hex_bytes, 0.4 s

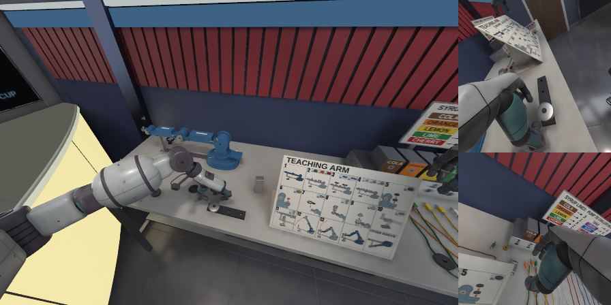R 663 370 317, 0 100 -1, 55 1 84, 54, tips 21 21 153, 30 95 154, 5 96 154. L -65 592 398, -1 100 0, -100 -1 -1, 31, tips 24 -23 135, 24 -93 137, 9 -54 93. Base. Head 3 39. Camera 1482, 0 63 78, 100 0 0

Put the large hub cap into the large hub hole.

8008008008008008008AA8008008008008008008008008007FF7FD82F80980A7F8BD0800800800800800800800800800800800800800800
